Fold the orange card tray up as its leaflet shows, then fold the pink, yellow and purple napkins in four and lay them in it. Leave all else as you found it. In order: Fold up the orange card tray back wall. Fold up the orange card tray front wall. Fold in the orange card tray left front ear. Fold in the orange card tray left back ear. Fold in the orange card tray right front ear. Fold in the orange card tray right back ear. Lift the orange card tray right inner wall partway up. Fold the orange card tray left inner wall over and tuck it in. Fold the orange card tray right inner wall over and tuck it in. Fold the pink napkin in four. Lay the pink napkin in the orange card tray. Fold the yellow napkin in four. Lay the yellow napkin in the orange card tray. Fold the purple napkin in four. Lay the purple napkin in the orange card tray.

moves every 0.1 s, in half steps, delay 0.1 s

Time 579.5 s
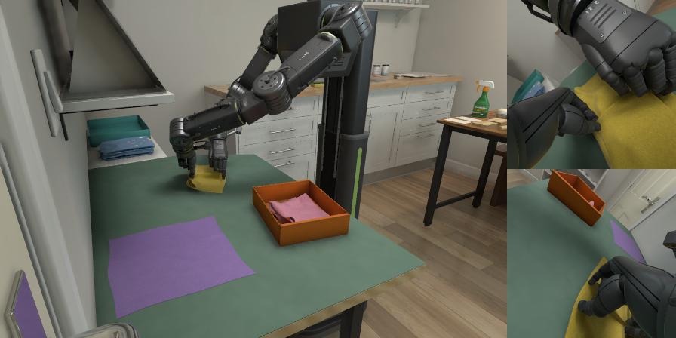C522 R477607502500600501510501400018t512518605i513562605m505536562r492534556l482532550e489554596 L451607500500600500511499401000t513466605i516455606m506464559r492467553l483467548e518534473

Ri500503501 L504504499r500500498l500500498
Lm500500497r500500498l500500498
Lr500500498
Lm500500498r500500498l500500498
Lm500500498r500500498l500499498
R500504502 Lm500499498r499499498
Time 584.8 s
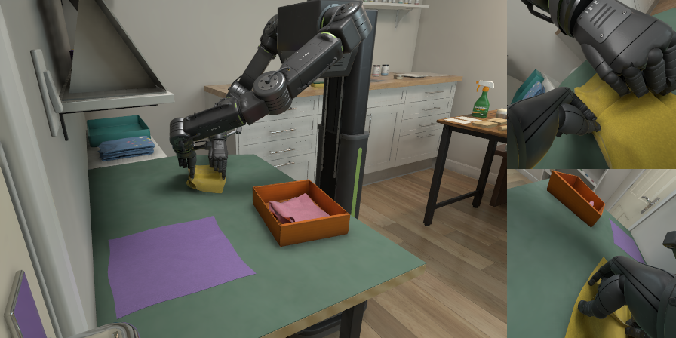C522 R477607502500600500510500400018t512518604i512561606m505536562r492534556l482532550e489554596 L451607500500600500511499401000t511466605i514455606m506462553r492464547l482465542e518534473

hold
R500502500
Ri500501499
hold
R502504502
R502502502
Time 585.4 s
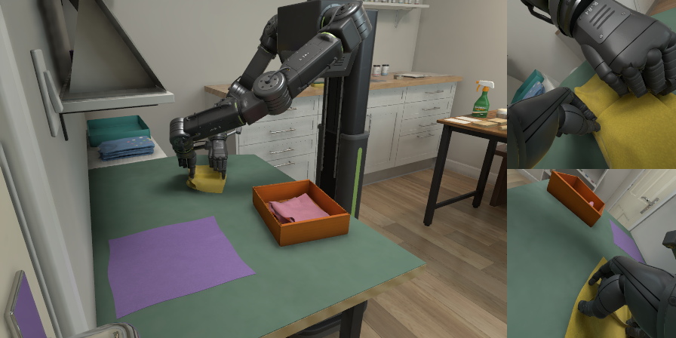C522 R477607502500600500510500400018t513518604i513561605m505536562r492534556l482532550e489554596 L451607500500600500511499401000t511466605i514455606m506462553r492464547l482465542e518534473

hold
hold
Ri500500501
Rt501499501
hold
hold
hold
hold
hold
Rt501498500
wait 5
R500504500
Ri500500499
hold
Rt500498499
hold
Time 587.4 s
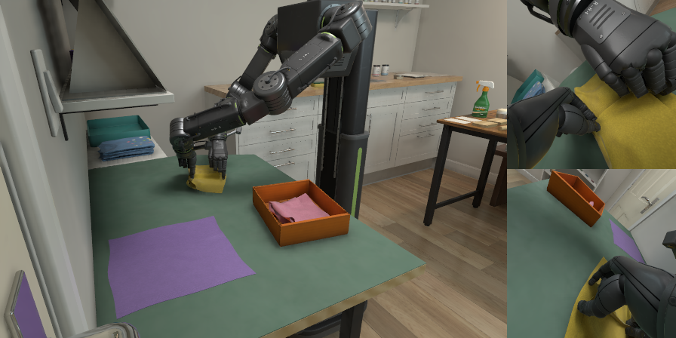C522 R477607502500600500510500400019t513517605i513561605m505536562r492534556l482532550e489554596 L451607500500600500511499401000t511466605i514455606m506462553r492464547l482465542e518534473

R502502502i500500501
Rt500499500
hold
R500504502t500501501
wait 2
Rt500501500
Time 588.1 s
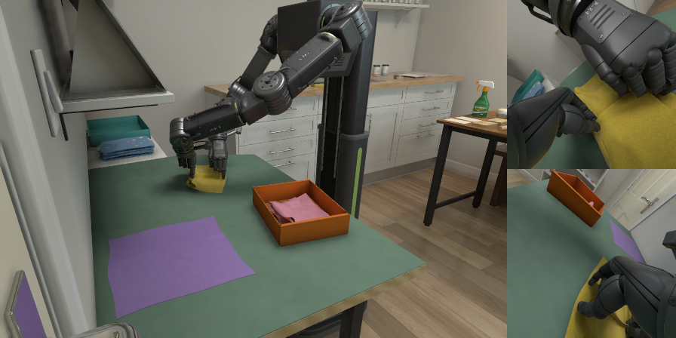C522 R477607502500600500510500400019t513517605i513561606m505536562r492534556l482532550e489554596 L451607500500600500511499401000t511466605i514455606m506462553r492464547l482465542e518534473

R502502502
Rt500502500
hold
hold
R500504500
hold
R502502500
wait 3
Ri499500499
Rt499501499
R500504502
hold
R500502500t500501500i501500500
hold
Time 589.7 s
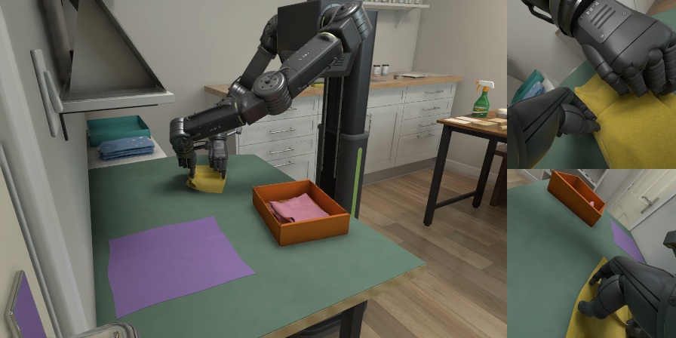C522 R477607502500600500510500400019t513517604i513561605m505536562r492534556l482532550e489554596 L451607500500600500511499401000t511466605i514455606m506462553r492464547l482465542e518534473

Ri501499501
hold
hold
R502504502
hold
hold
R502504502500500500500t500499500
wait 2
R500502502
hold
Rt501499501
R502504500
Ri499500500
hold
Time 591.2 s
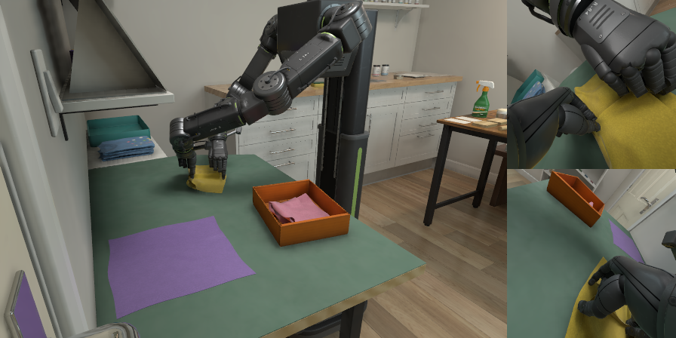C522 R477607502500600499510499400018t513518605i513561606m505536562r492534556l482532550e489554597 L451607500500600500511499401000t511466605i514455606m506462553r492464547l482465542e518534473

hold
R500502502i500501500
hold
Rt501500500
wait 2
Rt501497500i500503500
hold
Rt501496500
hold
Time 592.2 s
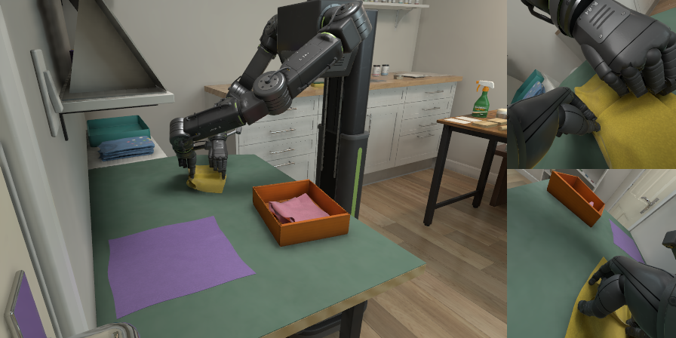C522 R477607502500600500510500400020t513517604i513562605m505536562r492534556l482532550e489554597 L451607500500600500511499401000t511466605i514455606m506462553r492464547l482465542e518534473

hold
Rt500497500i499503500
Rt500497500
hold
Rt500497500
Ri500502500
Rt500503500i500496500
R502502500t500504500
R502504500
Rt500504500i501495500
Rt500504500
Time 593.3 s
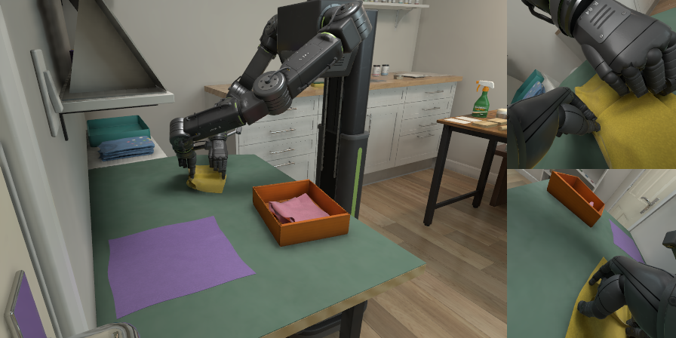C522 R477607502500600500510500400019t513517604i512561605m505536562r492534556l482532550e489554597 L451607500500600500511499401000t511466605i514455606m506462553r492464547l482465542e518534473

R500502502i501495500
Rt500504500i500494500
R500504502t500504500i500494500
Rt500504500i500494500
R500504502t500504500i501492499
Rt500504500i500495499
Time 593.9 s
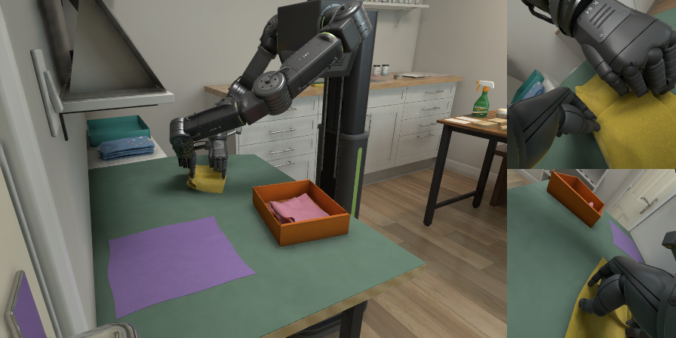C522 R477607502500600499510499400013t513522604i512558606m505536562r492534556l482532550e489554597 L451607500500600500511500401000t511466605i514455606m506462553r492464547l482465542e518534473

Rt500504500i500497499
Rt500504500
Rt500505500
Rt500505500
Rt500505500
R502502500t500503499i500498500
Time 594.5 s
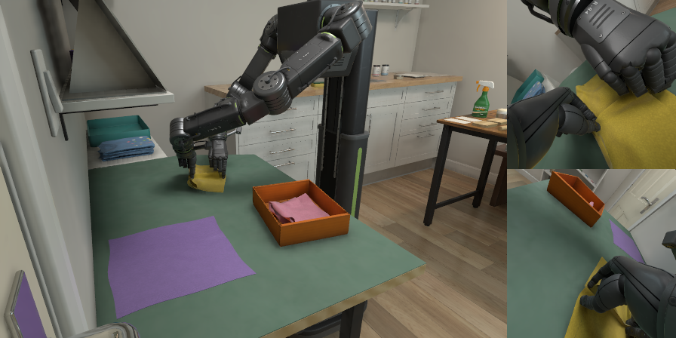C522 R477607502500600500510500400007t513526605i512555605m505536562r492534556l482532550e489554597 L451607500500600499511499401000t511466605i514455606m506462553r492464547l482465542e518534473

Rt500508498i501493499m500500499r500500499
Rt501512496i502489497m500500497r500500497l500500498
Rt501513496i502488497
Ri501492497m500500497l501500498
R500500500m500500497r500500498l501501498
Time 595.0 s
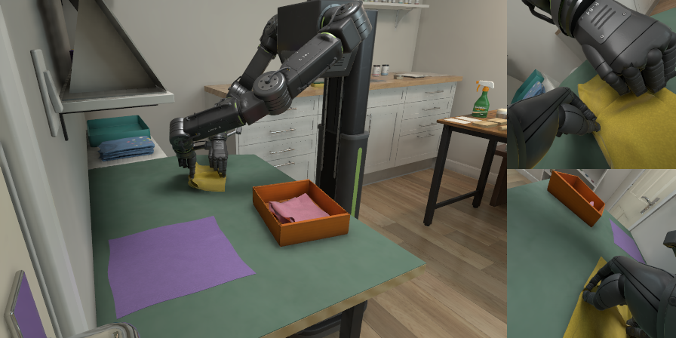C522 R477607502500600500510500400000t513535603i514547604m505536560r492534553l482532548e489554597 L451607500501600500511500401000t511466605i514455606m506462553r492464547l482465542e518534473

R500502500t501507498i501494498r500500498
Rm500500497r500500498l500500498
Rr500500498l500500498
Rt500508497m500500497r500500498
Ri501493497r500500498l500501498
Rr500501498
Rm500501498
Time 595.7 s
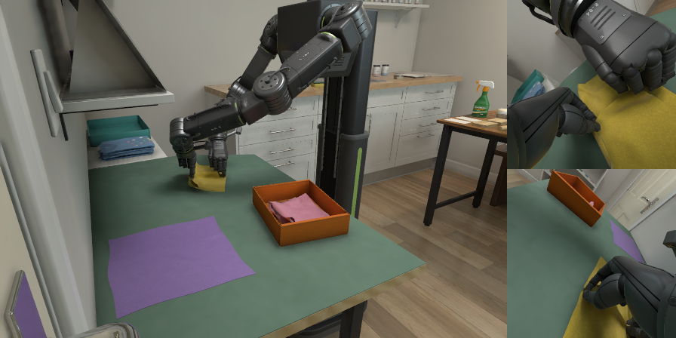C522 R477607502500600500510500400000t513535603i514547604m505536554r492534549l482534544e490554597 L451607500500600500511499401000t511466605i514455606m506462553r492464547l482465542e518534473

Rr500501498l500501499
R500498500 L502498500
R500490500r500501499 L502492500
R500482500 L502484500
R502476500 L504476501
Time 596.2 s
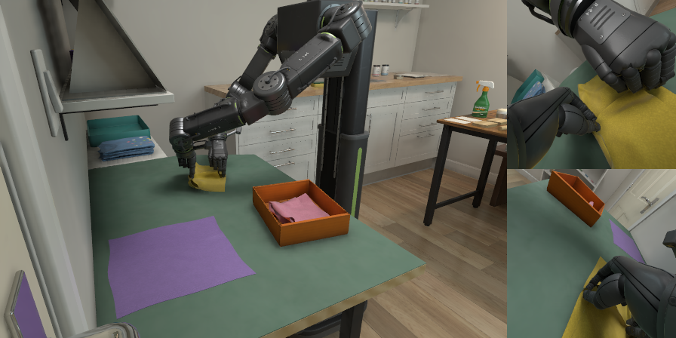C522 R477606502500600500510500400000t513535603i514547604m506537553r492535547l482535543e489554597 L451606500501600500511499401000t511466605i514455606m506462553r492464547l482465542e518534473

R502476502 L504474501
R504474501i501493498 L504474501
R502472502 L502472502
R502468500500500502500 L502468500500498502500
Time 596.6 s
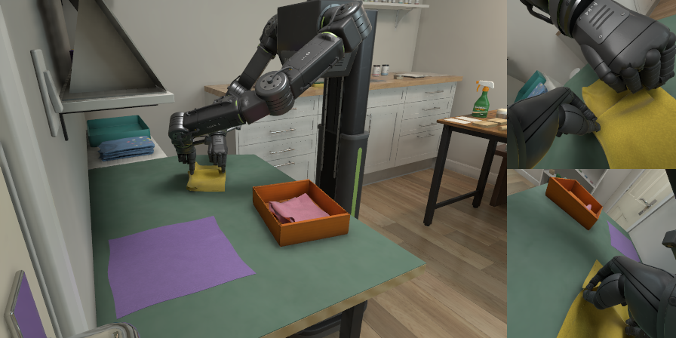C522 R477602502500600500510500400000t513535603i514547604m506537553r492536547l482535543e488553597 L451602500500600499511499401000t511466605i514455606m506462553r492464547l482465542e520534469

R500466500500498502500t501508497 L502464500
R500464500 L502464500500498502500
R500464502498496502500i501493497 L502462498500498502500
R500462502 L502462498500496502500
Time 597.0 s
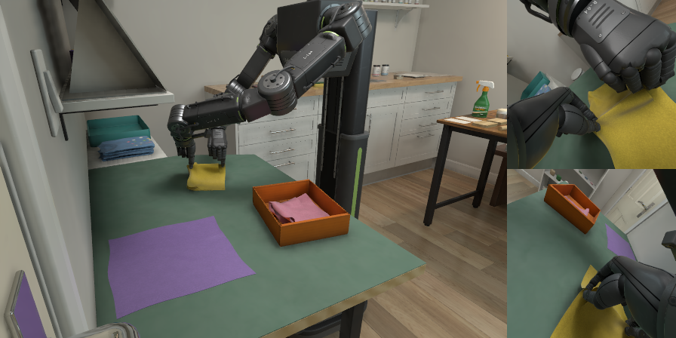C522 R477596502499600500511500401000t513535603i514547604m506537553r492536547l482535543e487552598 L451596500499600499512500401000t511466605i514455606m506462553r492464547l482465542e521533465

R500462502499496504500 L502460498498496502500
R500456502499494504500 L503458495499494504500
R500454500499492506500 L503454493499494504500
R498452500499492506500 L503452493499492506500
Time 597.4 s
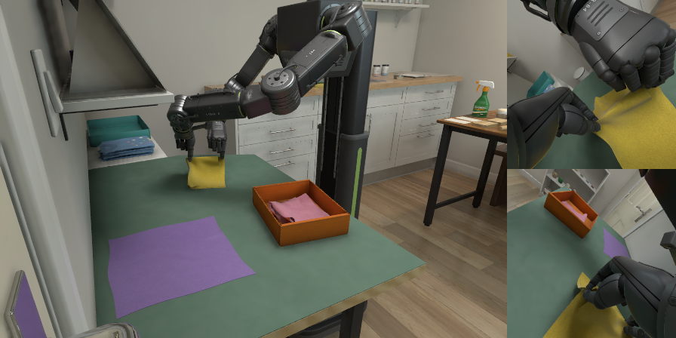C522 R476590502497600499513499401000t513535603i514547604m506537553r492536547l482535543e485551598 L451590499497600498515499401000t511466605i514455606m506462553r492464547l482465542e523532461

R498452502499490506500 L501450494499492506500
R498452502499490506500 L501450494499492506500e509482472
R498452502499490506500 L501452494501492506500e508482474
R498454502499492508500 L501454492499490506500
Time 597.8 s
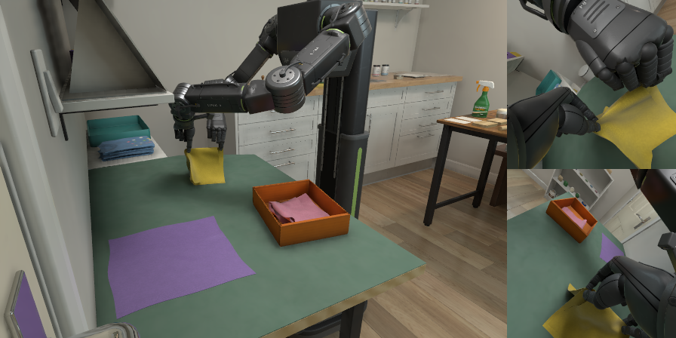C522 R476581502493600498519499402000t513535603i514547604m506537553r492536547l482535543e482548599 L450581497494600497520499402000t512466605i514455606m506462553r492464547l482465542e525529456

R498454502497490509500 L501454492499490506500
R500454502497490509500 L501454492499490506500
R498456502497490507500 L501456494499490506500
R498456502499490508500 L501456494499490506500
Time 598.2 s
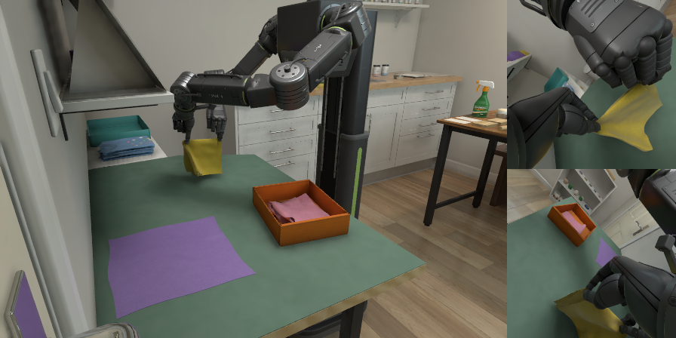C522 R475573502488599496525499403000t513535603i514547604m506537553r492536547l482535543e479546598 L450573496490599497526499403000t512466605i514455606m506462553r492464547l482465542e527527451

R498464502499492506500e477476498 L501464494
Re482480499 L501478496501496504500
L502490500500498502500
L502498502
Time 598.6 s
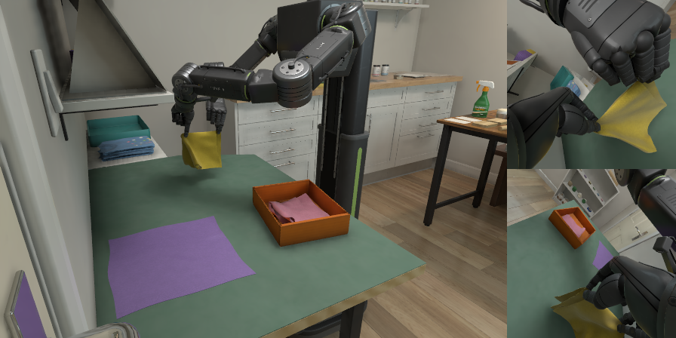C522 R474568503485599495529499404000t513535603i514547604m506537553r492536547l482535543e476542598 L450568495488599496530500404000t512466606i514455606m506462553r492464547l482465542e529525448

hold
hold
hold
hold
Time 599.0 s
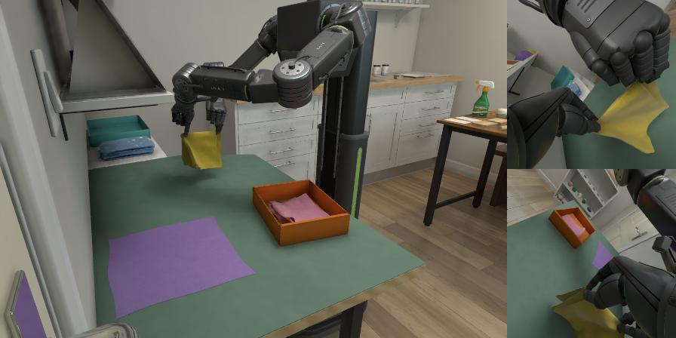C522 R474568503485599495529499404000t513535603i514547604m506537553r492536547l482535543e475542598 L450568495487599496530500405000t512466606i514455606m506462553r492464547l482465542e529525448

R504500499
hold
hold
hold
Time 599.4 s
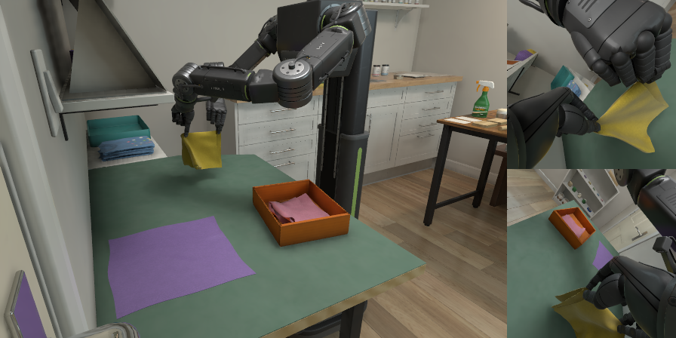C522 R475568502485599495529499404000t513535603i514547604m506537553r492536547l482535543e475542598 L450568495487599496530500405000t512466606i514455606m506462553r492464547l482465542e529525448

hold
hold
hold
hold
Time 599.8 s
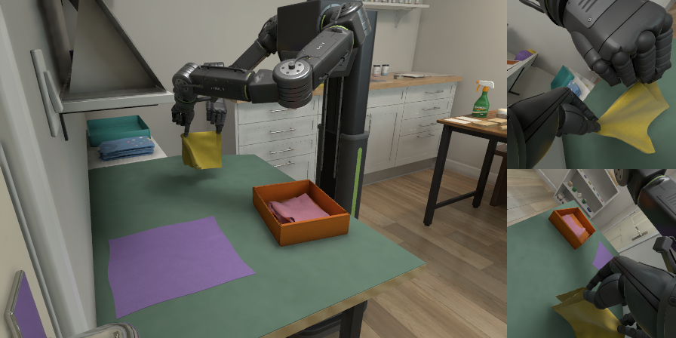C522 R475568502485599495529499404000t513535603i514547604m506537553r492536547l482535543e475542598 L450568495487599496530500405000t512466606i514455606m506462553r492464547l482465542e529525448

hold
hold
hold
hold
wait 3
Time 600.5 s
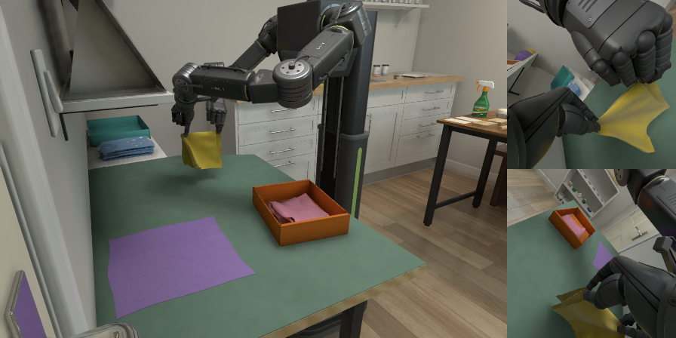C522 R475568502485599495529499404000t513535603i514547604m506537553r492536547l482535543e475542598 L450568495487599496530500405000t512466606i514455606m506462553r492464547l482465542e529525448

hold
hold
hold
hold
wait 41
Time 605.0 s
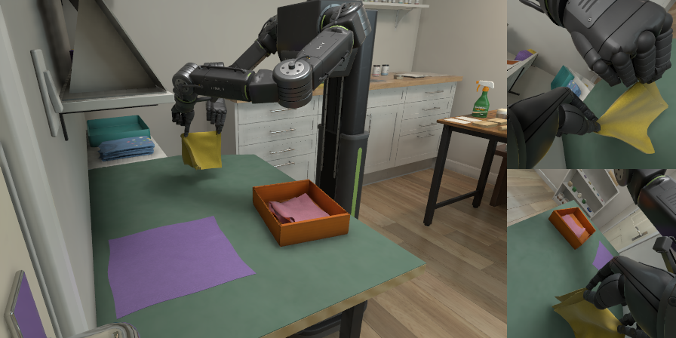C522 R475568502485599495529499404000t512535603i514547604m506537553r492536547l482535543e475542598 L450568495487599496530500405000t512466606i514455606m506462553r492464547l482465542e529525448

hold
hold
hold
hold
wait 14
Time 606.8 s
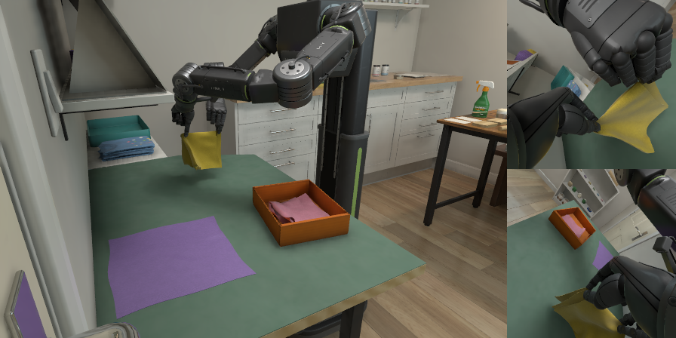C522 R475568502485599495529499404000t512536603i514547604m506537553r492536547l482535543e475542598 L450568495487599496530500405000t512466606i514455606m506462553r492464547l482465542e529525448

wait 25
R502486502500496502500e486484500 L502484498498498502500
R500472502499494504500e474468502 L501470496498496502500
R499462504499492506500e470464501 L501460496499494504500
R499458504499492506500e476470500 L501458496499492504500
